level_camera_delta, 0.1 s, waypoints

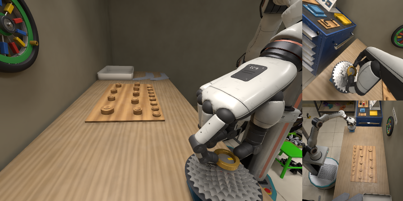R 148 203 197, 0 100 -1, -97 0 -23, 21, tips 24 38 155, 24 97 156, 9 64 89, -14 61 80, -31 60 72. Base. Camera 319, 1 39 92, 100 -3 0

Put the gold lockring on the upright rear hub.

R500501500501501500485t500504498i500495498m500500500r500500499l501500500 B500500500
